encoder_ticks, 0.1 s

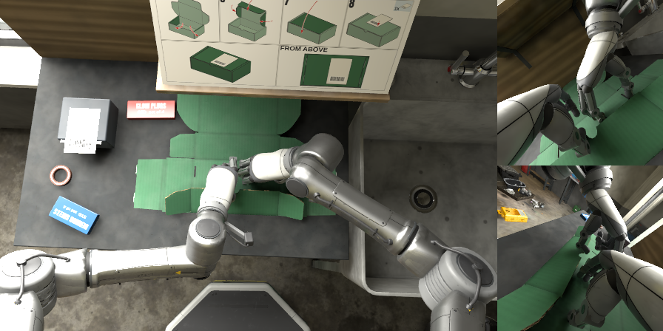R joints 39 33 -59 89 75 -54 -44, 565 -70 18, 0 0 -100, 0 100 0, 65, tips 12 11 134, 24 92 136, 6 92 135, -11 93 131. L joints 38 29 -86 99 -14 -69 96, 557 16 44, 24 -4 -97, -96 14 -25, 12, tips 17 -33 118, 17 -77 123, 6 -47 80, -11 -43 72. Torso joints 863. Base. Camera 381 -25 1079, 20 0 -98, 1 -100 1
2486,2428,1378,3066,2901,1439,1549,65,12,11,134,24,92,136,6,92,135,-11,93,131,2478,2381,1070,3178,1887,1262,3135,12,17,-33,118,17,-77,123,6,-47,80,-11,-43,72,863,0,0,2048

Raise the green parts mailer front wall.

2487,2424,1372,3057,2895,1436,1551,71,11,7,134,24,93,136,6,93,135,-11,95,131,2461,2372,1059,3146,1854,1278,3156,50,10,5,123,17,-78,123,6,-47,80,-11,-43,72,861,0,0,2048
